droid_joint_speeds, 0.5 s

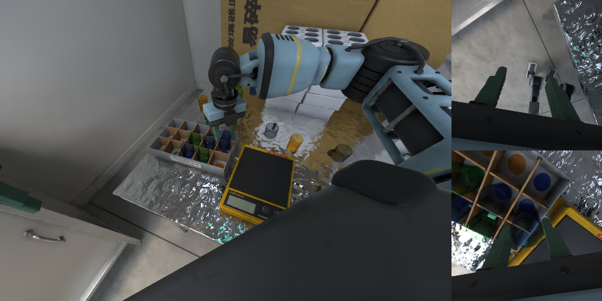R joints 127 40 -95 102 -86 87 -119, 519 -180 115, 0 1 -100, 2 -100 -1, 43. L joints 128 57 -75 122 104 -106 69, 419 257 221, -1 1 -100, 2 -100 -1, 57. Torso joints 341. Base. Head -26 52. Camera 204 -33 474, 56 -27 -79, -43 -90 0

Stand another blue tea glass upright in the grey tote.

[-0.11, -0.01, -0.09, -0.01, -0.11, -0.14, 0.01, 0.70, -0.01, 0.00, -0.01, 0.00, -0.01, 0.01, 0.00, 0.48, 0.003, 0.000, 0.000, 0.000, 0.00, 0.00]
